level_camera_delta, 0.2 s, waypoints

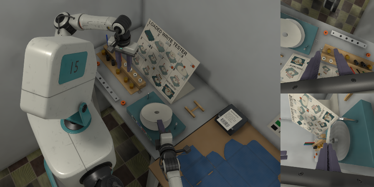R 117 1044 529, -10 38 92, 4 93 -38, 2. L -59 899 757, 0 100 0, -92 0 40, 40. Base. Camera 1997, 2 83 56, 100 -2 0

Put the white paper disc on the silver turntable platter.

R499520499500500500498 L500500500 B501500500
